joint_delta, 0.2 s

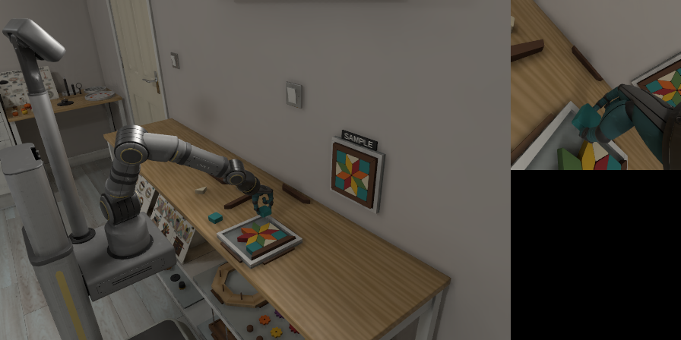R joints 84 25 60 112 -4 20 -30, 484 -184 64, 4 0 -100, 100 -1 4, 23, tips 12 14 104, 13 62 105, 6 37 55. Torso joints 440. Base. Camera -153 -1101 764, 50 75 -44, 82 -57 -5

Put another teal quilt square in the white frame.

R519517501503493496479486t500506499i500495499m500500500 B500500500
